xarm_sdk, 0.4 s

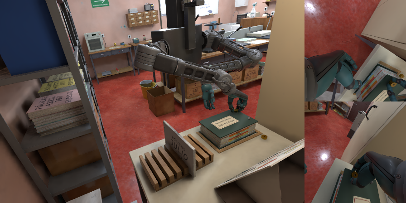R 486 -55 85, 0 0 -100, 37 93 0, 16, tips 15 31 124, 24 61 125, 6 63 125, -10 42 58. L 342 -53 61, 80 -55 -24, 20 -14 97, 41, tips 15 -19 124, 21 -74 125, 4 -75 125, -13 -75 121. Base. Camera 918 -785 569, -78 43 -45, 54 83 -12
right.set_servo_cartesian([486.3, -54.8, 84.6, -179.9, 0.0, 158.4])
right.set_gripper_position(141)
right.move_thumb(15.1, 31.3, 123.5)
right.move_index(23.5, 61.3, 125.4)
right.move_middle(6.3, 63.1, 125.4)
right.move_ring(-9.8, 41.5, 57.8)
left.set_servo_cartesian([342.1, -53.5, 61.5, 104.1, 0.0, 55.1])
left.set_gripper_position(361)
left.move_thumb(14.8, -18.9, 124.0)
left.move_index(20.6, -74.4, 125.4)
left.move_middle(4.4, -75.0, 124.8)
left.move_ring(-12.5, -75.2, 121.3)
base.move(0.0, 0.0, 0.0)

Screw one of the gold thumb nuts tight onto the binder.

right.set_servo_cartesian([485.6, -55.7, 83.7, -179.8, 0.3, 133.2])
right.set_gripper_position(8)
right.move_thumb(17.6, 47.9, 117.8)
right.move_index(22.7, 52.4, 122.3)
right.move_middle(5.5, 53.4, 121.5)
right.move_ring(-9.8, 42.1, 56.4)
left.set_servo_cartesian([342.5, -54.2, 59.9, 104.2, 0.0, 55.2])
left.set_gripper_position(360)
left.move_thumb(14.7, -18.4, 123.9)
left.move_index(20.6, -74.7, 125.5)
left.move_middle(4.2, -75.8, 124.8)
left.move_ring(-12.3, -75.3, 121.3)
